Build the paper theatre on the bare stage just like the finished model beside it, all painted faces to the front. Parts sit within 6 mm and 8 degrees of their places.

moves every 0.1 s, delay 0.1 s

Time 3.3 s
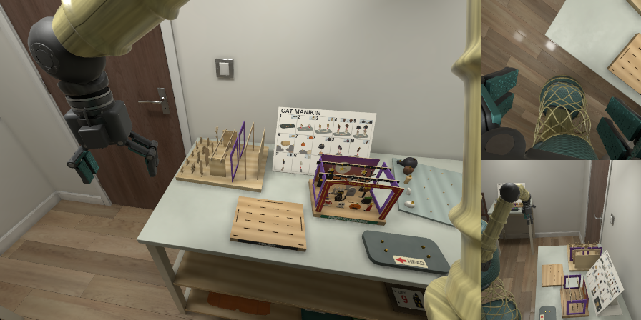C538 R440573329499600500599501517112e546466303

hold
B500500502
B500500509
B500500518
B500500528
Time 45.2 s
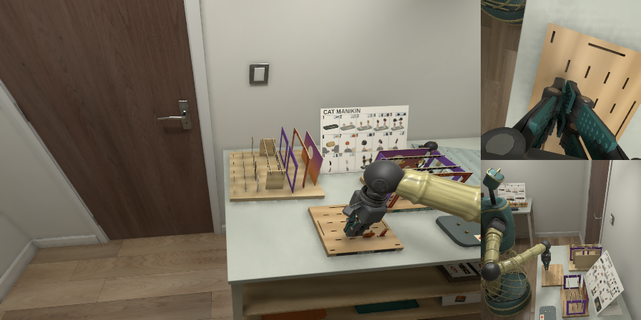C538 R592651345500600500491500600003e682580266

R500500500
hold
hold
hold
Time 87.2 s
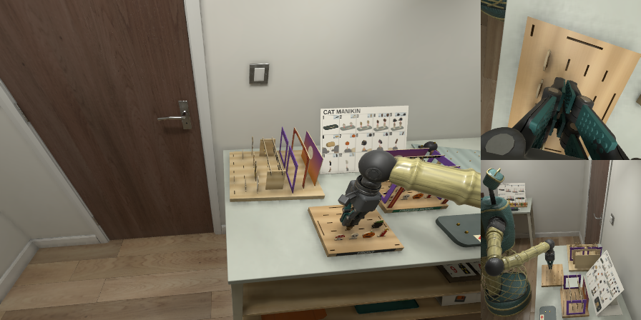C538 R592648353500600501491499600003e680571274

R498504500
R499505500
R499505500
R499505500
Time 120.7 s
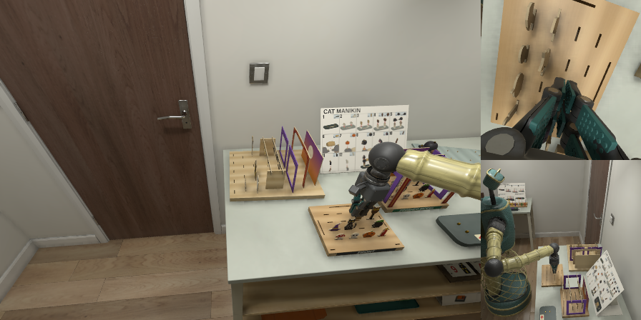C538 R603648363500600500491500600003e680572273

hold
hold
hold
R500500500
R500502500500499500500
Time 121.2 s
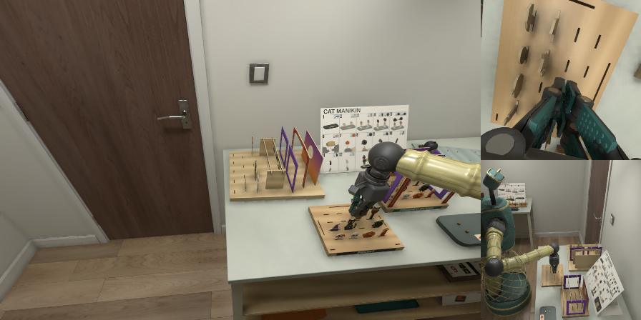C538 R603648363500600500491500600003e680572273

R499503500
R499504500
R499505500
R500505500
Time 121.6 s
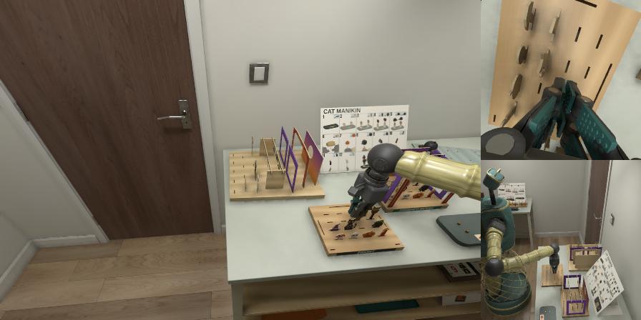C538 R603650363500600500491500600003e680572273

R500505500
R500505500
R500505500
R499505500
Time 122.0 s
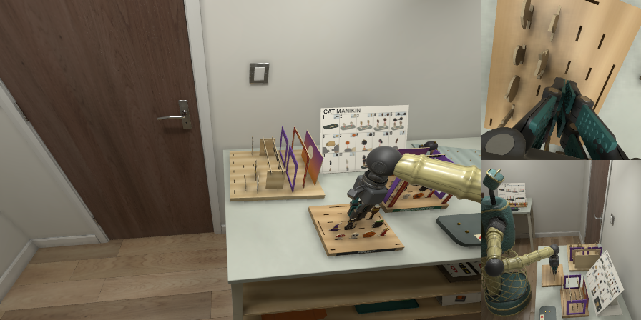C538 R603652363500600500491500600003e680572274

R499504499
R500500500
R500500500
hold
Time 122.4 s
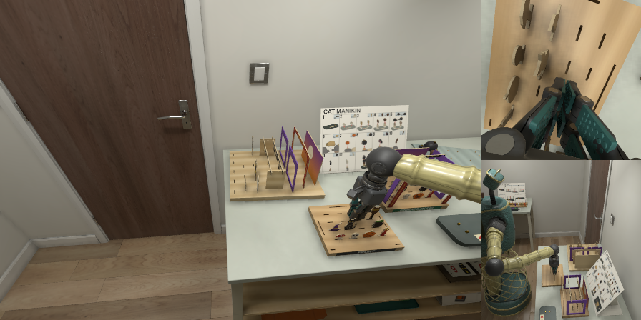C538 R603652363500600500491500600003e680572274

hold
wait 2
R499500500500500500510
R499500499500500500507
hold
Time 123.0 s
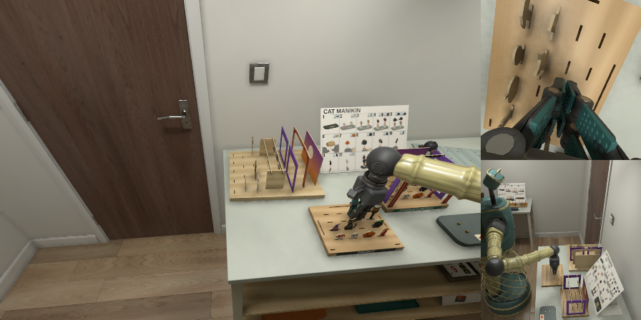C538 R603652363500600500491500600009e680572274

hold
R500499500
R500494500
R499486500
